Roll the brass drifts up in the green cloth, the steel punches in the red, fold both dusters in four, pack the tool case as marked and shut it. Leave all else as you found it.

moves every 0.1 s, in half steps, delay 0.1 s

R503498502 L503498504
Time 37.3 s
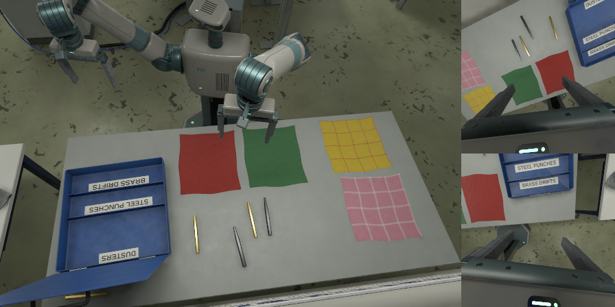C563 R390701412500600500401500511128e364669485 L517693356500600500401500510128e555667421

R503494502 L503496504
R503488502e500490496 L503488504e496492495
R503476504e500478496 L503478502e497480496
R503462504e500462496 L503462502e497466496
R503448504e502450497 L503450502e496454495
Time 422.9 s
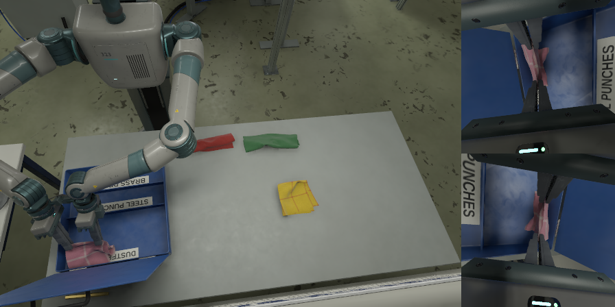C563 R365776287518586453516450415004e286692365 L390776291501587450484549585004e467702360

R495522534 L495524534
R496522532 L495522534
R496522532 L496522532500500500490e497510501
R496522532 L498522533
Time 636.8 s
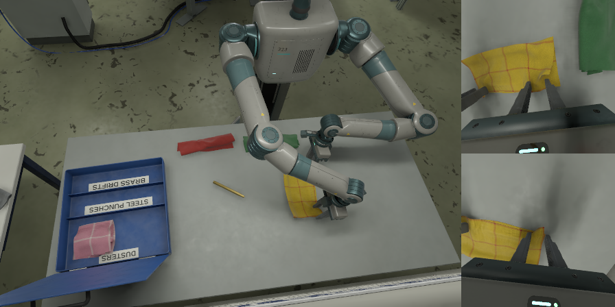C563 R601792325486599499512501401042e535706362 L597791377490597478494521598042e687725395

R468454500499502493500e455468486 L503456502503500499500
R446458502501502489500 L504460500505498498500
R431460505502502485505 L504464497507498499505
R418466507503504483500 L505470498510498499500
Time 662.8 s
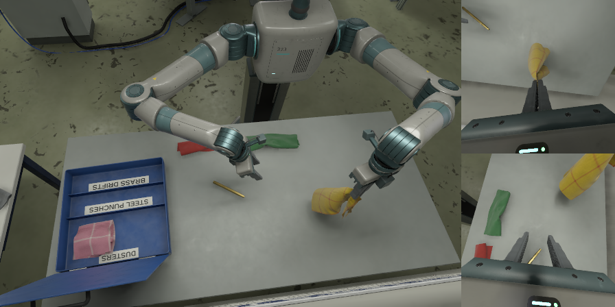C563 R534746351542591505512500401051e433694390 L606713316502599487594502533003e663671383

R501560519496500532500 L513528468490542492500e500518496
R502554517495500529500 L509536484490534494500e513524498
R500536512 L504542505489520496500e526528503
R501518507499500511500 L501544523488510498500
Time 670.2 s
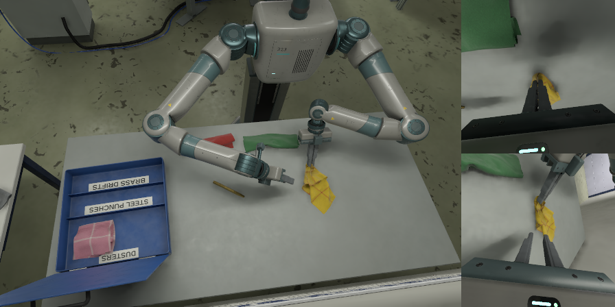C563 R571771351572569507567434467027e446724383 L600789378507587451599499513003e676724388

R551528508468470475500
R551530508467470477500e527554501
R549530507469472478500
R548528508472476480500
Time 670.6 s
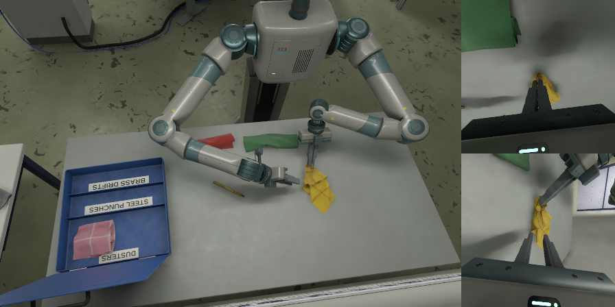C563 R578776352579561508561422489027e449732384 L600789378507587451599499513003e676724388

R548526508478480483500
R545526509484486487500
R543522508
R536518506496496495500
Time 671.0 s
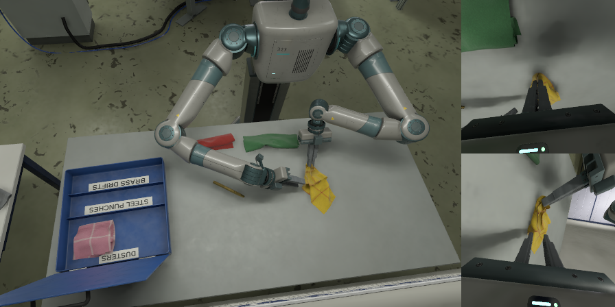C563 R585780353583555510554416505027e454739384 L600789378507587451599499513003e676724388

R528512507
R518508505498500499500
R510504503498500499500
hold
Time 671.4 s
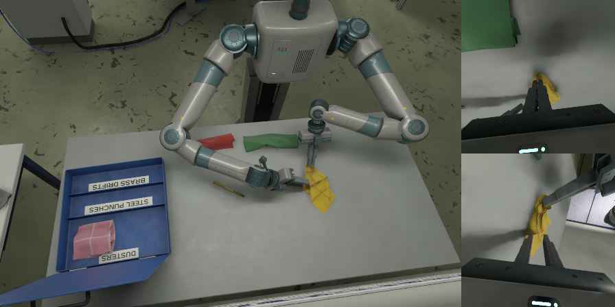C563 R589782354584553511553415506027e456741383 L600789378507587451599499513003e676724388

hold
hold
hold
hold
R499498502
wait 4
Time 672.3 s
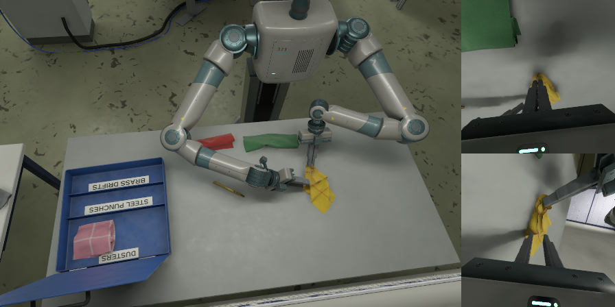C563 R590782353584553510553415507027e456741383 L600789378507587451599499513003e676724388

R503500502
R510502503
R516506504
R519508506
R522508505
R524510506
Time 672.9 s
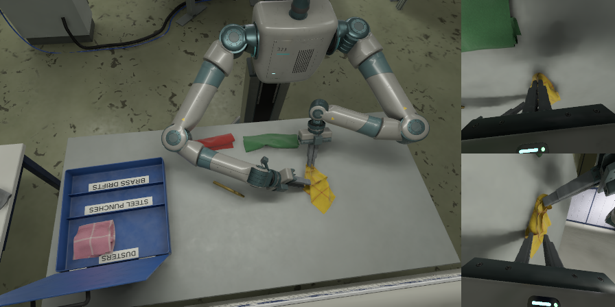C563 R592784354584553510553415507027e458742382 L600789378507587451599499513003e676724388

R526510507e522504489
R526510507
R521508507
R516506504
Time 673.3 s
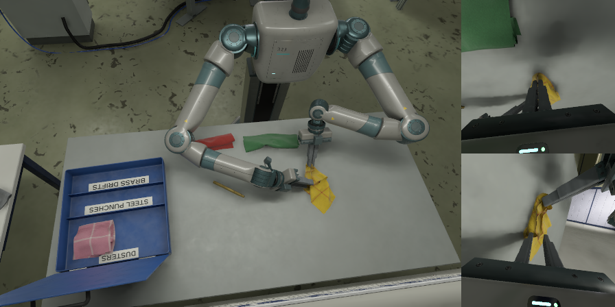C563 R595785354584553510553415507027e461743381 L600789378507587451599499513003e676724388

hold
hold
hold
R501498503500500500488
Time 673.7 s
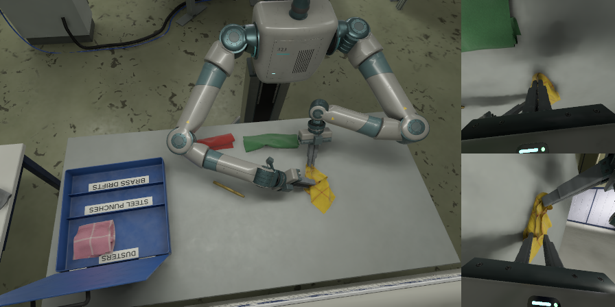C563 R597786355584553510553415507027e462743381 L600789378507587451599499513003e676724388

hold
R501498503
hold
R501498503500500500485
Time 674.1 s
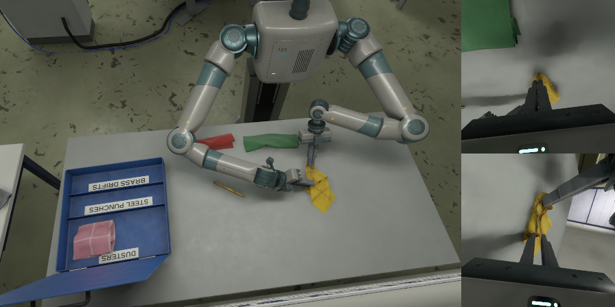C563 R597786355584553510553415507015e462743381 L600789378507587451599499513003e676724388

hold
hold
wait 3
R497496501 L501498503497500501505
R493492501499500502500 L501498503497500501516
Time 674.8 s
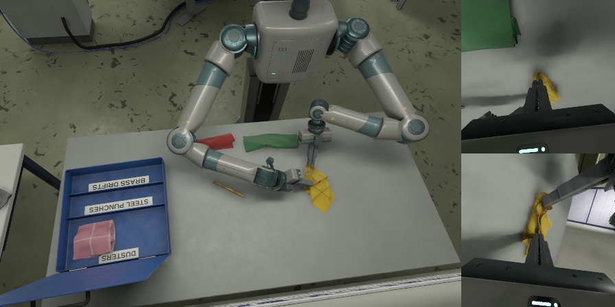C563 R597786355584553510553415507002e462743381 L600789378507587451599499513006e676724388

R487488499500500504500 L501496503
R481482501499502506500 L501494503500500500508
R473476503504506509500 L504488505506498501500
R465468506508510514500 L507480508511494504503
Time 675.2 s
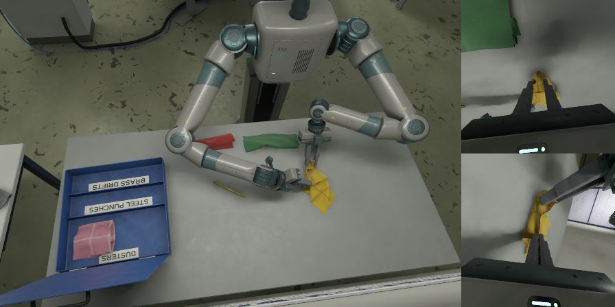C563 R594784354583555510555417506002e460741380 L600788378507587451599500513027e676724388

R455458507517516519500 L510472510517490507500
R449452508524520523500 L513464514522486510503
R446446511528524525500 L517460514525482512500
R448444512529524526500 L519460515527480513503
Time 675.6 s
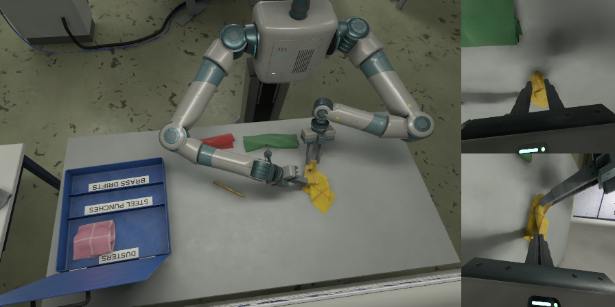C563 R587778355578563508563423492002e455732379 L602784380506592460598502519033e680719390

R452444512529526526500e479428488 L520462513529478514500
R459444512528528525500 L521464512525474516500
R469448510525530521500 L523466508522470517500
R477450508523532520500 L524472506519464520500
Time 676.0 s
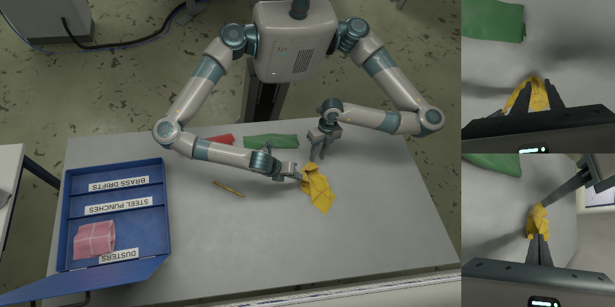C563 R580769357570571507569434472002e452722378 L605778381502597474595506532036e687715393

R485454506522534517500 L525474505516460520500
R490454506521534516500 L526478503516458520504
R494454506521534516500 L527480501514456519500
R494454506519534515500 L528480499514456519500
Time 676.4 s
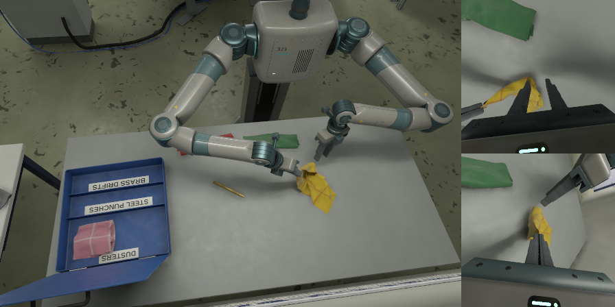C563 R578763357565576503568444453002e452714376 L609775381497598482585512552040e695714399

R494454506519534515500 L528480499514456519500
R494452506519534515500 L529478498514458519500
R493452508521534516500 L526478499514458519500
R494452506521534516500 L526478499514458519503e545490543
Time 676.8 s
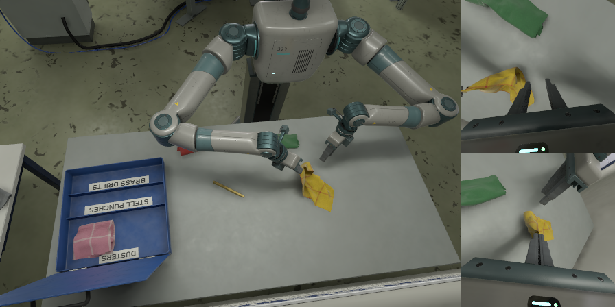C563 R577756358559581500562455436002e455708374 L613772381490599488569515571040e702714405

R494452506521534516500e526448482 L526480499514456519500
R493454508519534515500e525446484 L526478499514456519500
R493454508519534515500 L524478498514456519500
R492454510519532515500 L524478498514458519503
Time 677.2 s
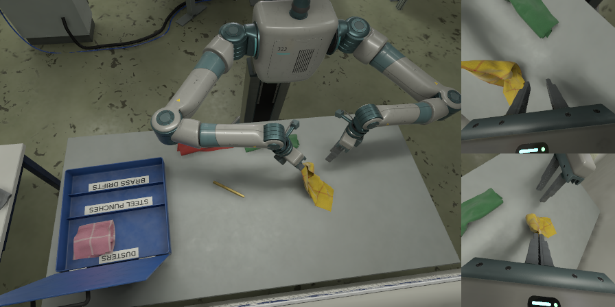C563 R577749358552585499552467421002e458700372 L617769380482598493549515586043e709712412

R493452508522532514500 L524478498514458519500
R493452508522534514500 L525478496513458521500
R492452507521534516500 L525478496515456522500
R492452510519534515500 L525478496514456519503
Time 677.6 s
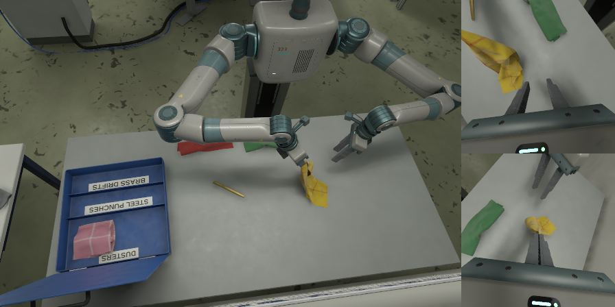C563 R576742359546589500539480410002e461692370 L621766380473596495528513595046e715712419

R492452510519534515500 L524476495514456519500
R492452510519534515500 L521476496514458519500
R492452510519534515500 L517476494514458519500
R493452508519532515500 L514476492513460521500
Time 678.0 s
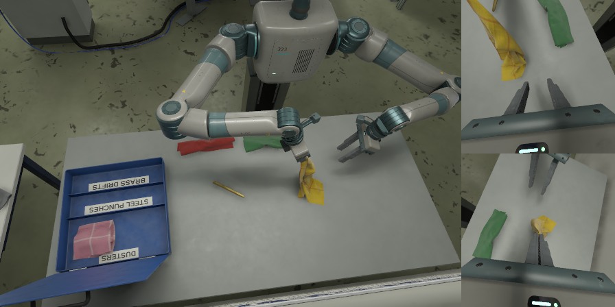C563 R575735360539592502524492403002e465685369 L624763379464593496504506600049e719712427

R493442508515526515500 L508476490510468524500
R495430509510518515500e531438499 L502476488506478526500
R495416509504510514500e531432501 L495474488502488529500
R497408510502504513500e532428504 L492474486500494530500
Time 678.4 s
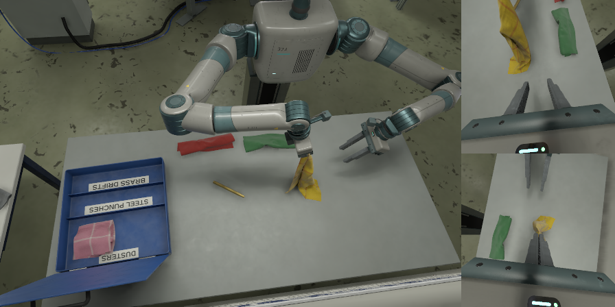C563 R574726361532595504513499401002e470676368 L625759377453588494489501599049e723712433

R498404508500502512500 L487474486497498530500
R498404508498500512500 L485472485496500532500
R498404508498500512500 L481472485496500532500
R497404510498500512500 L481472485496500532500
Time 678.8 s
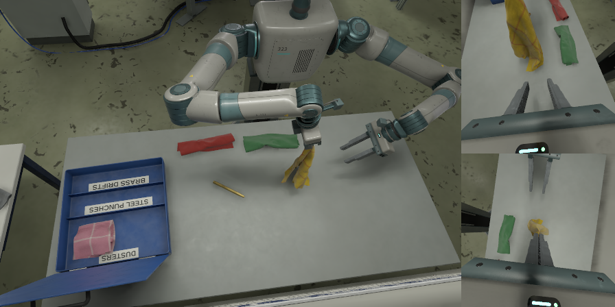C563 R574711362526597503512500401002e475665369 L623755374439579493489500599049e725714438

R498404508499500513500 L479472484496500532500
R498402508498500512500e540432515 L479472484496500532500
R496402507499500513500e540432518 L479470484496500532500
R496406507498500512500 L481470485495500529500
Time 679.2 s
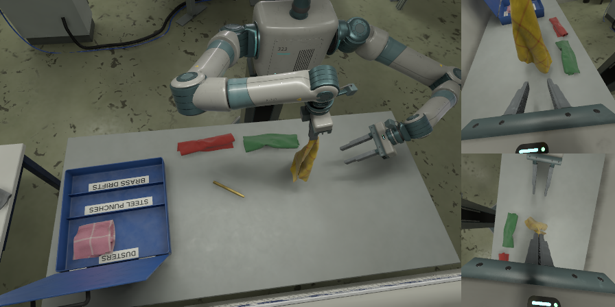C563 R574697363519598502512500401002e480655372 L621752372427568491489500599049e725717441

R496420507499502511500 L483474486496500528500
R496436507498500508500 L485478489497500521500
R497460505
R495478504
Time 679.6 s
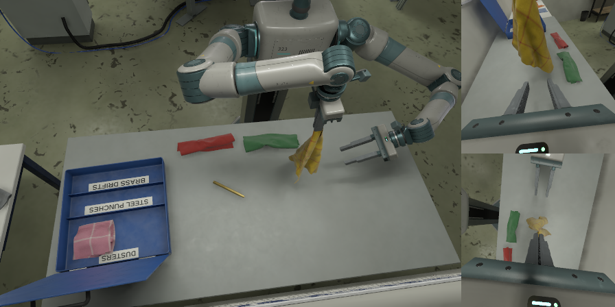C563 R574686364514599501512500401002e485648374 L619748370419558491489500599049e725719442

R496490503 L496496500
hold
hold
hold
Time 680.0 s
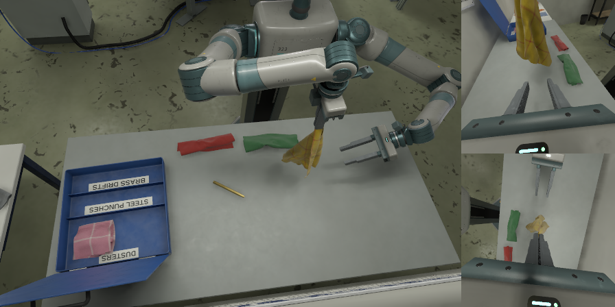C563 R574685364514599501512500401002e485647374 L618748369419557490489500599049e725720442

hold
hold
L496498503
R494500503 L492498502
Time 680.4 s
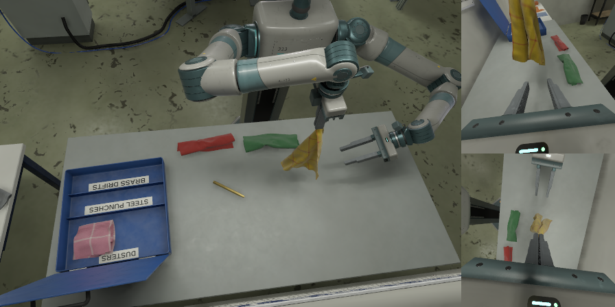C563 R574685364514599501512500401002e485647374 L618748369419557490489500599049e725720442

hold
hold
hold
R496498503
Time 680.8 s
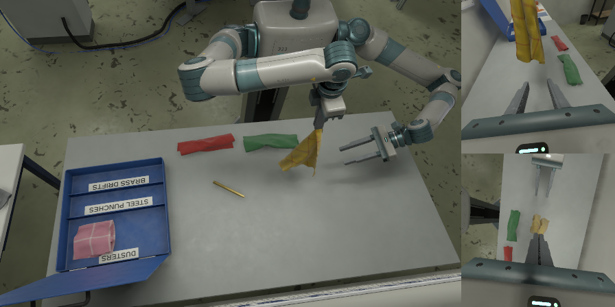C563 R573685364514599501512500401002e485647374 L618748369419557490489500599049e725720442

hold
hold
hold
hold
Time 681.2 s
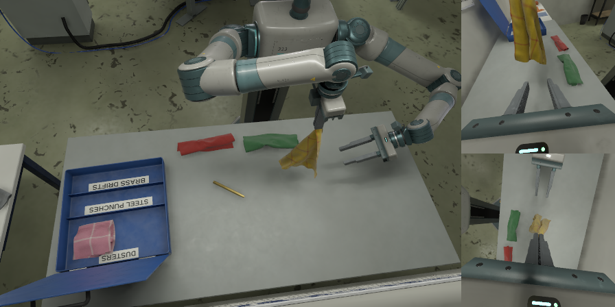C563 R573685364514599501512500401002e485647374 L618748369419557490489500599049e725720442

hold
hold
hold
hold
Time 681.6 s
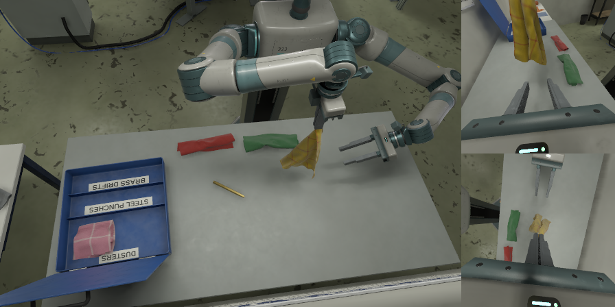C563 R573685364514599501512500401002e485647374 L618748369419557490489500599049e725720442

hold
hold
hold
hold
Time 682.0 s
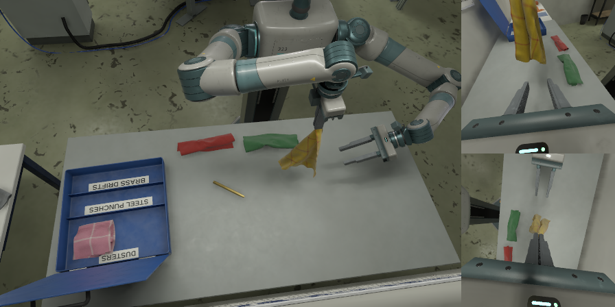C563 R573685364514599501512500401002e485647374 L618748369419557490489500599049e725720442

hold
hold
hold
hold
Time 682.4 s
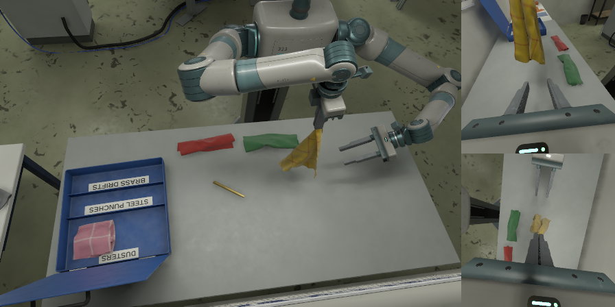C563 R573685364514599501512500401002e485647374 L618748369419557490489500599049e725720442

hold
hold
hold
hold
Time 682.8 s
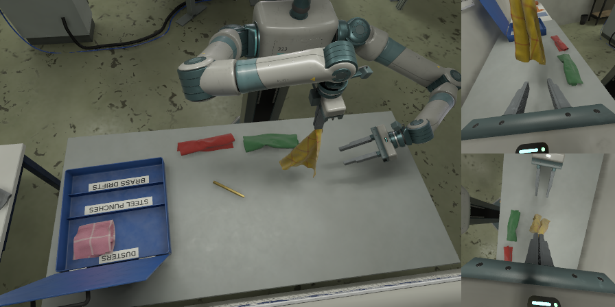C563 R573685364514599501512500401002e485647374 L618748369419557490489500599049e725720442

hold
hold
hold
hold
R497498501500494500500 L496498503499500502500
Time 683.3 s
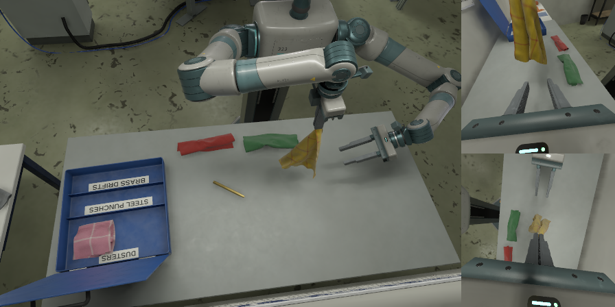C563 R573685364514599501512500401002e485647374 L618748369419557490489500599049e725720442

R498498499500484500500 L494498503
R500498496500470500500 L489498503500500504500
R501498494499460502500 L487496502499500506500
R500498491497454501500 L485496503499500506500
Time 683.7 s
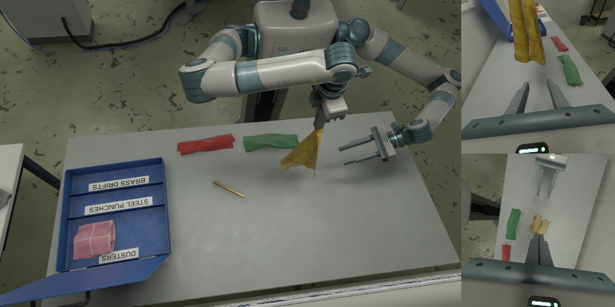C563 R574685363513599503524500403002e486649373 L617748370418556490489500599049e725720442

R500500491497450501500e520514488 L485496503498498508500
R500500491497450501500e516504495 L484494505498498508500
R500498491497448501500e515492502 L484494505498500508497e498504499
R500498491497448501500e516492500 L485494503499500506500
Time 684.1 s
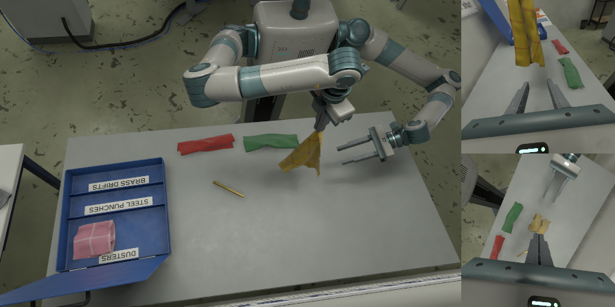C563 R574685361512599505548499412002e489650372 L615747370415552489488501599046e725722443

R501498489498448499500e516492500 L485496503501500507500
R501498489498448499500e517498498 L485496503501500507500
R501498489498450499500e518492501 L483496502500500509500
R501498489497450501500e519486504 L484496505
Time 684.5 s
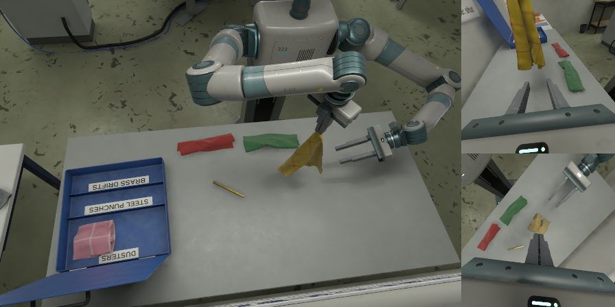C563 R575685359510599507570498429002e491648372 L613747370413549489488500599046e725722442

R500498491497450501500e518482505 L484496505498500508500
R500498491497448501500e519486504 L484496505
R500498491497448501500e519490504 L485496503498500508500
R500498488497448501500e521496500 L485496503499500506500
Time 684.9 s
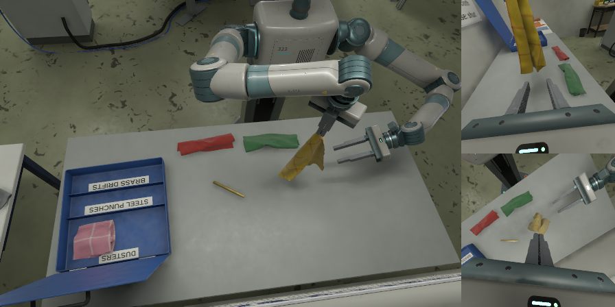C563 R576685357507599509586498450002e493646373 L611747370412546489488501599046e724723443

R500498488497450501500e521492503 L485496503501500507500
R500498488497450501500e520488505 L485496503501500507500
R501498489497448501500e521490503 L485496503498500508497
R500498491497448501500e521488503 L485496503498500508500
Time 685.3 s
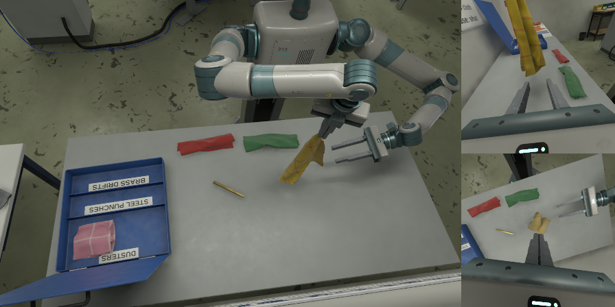C563 R576685355504600509597498474002e496644374 L609747370410542489488500599045e724725442

R501498489497448501500e520488505 L485494503498500508500
R500498488497448501500e521490503 L485496503501500507500
R500498488498450499500e521492503 L485494503499500506500
R500498488498450499500e521496500 L485496503499500506500
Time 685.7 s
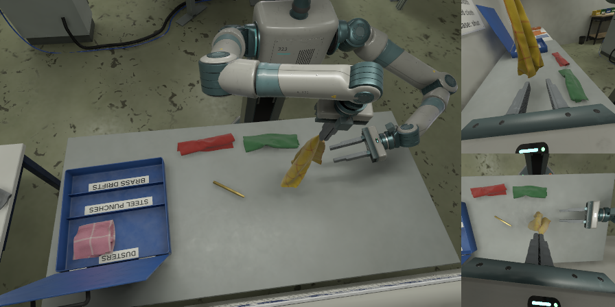C563 R576685353501600509600499501002e498642375 L607746370408538489488500599043e723727442

R501498489497450501500e521494503 L484496505498500508500
R500498488497448501500e522496501 L484496505498498508497
R501498489497448501500e521494503 L484496505500498509500
R501498489497448501500e521496500 L485496503
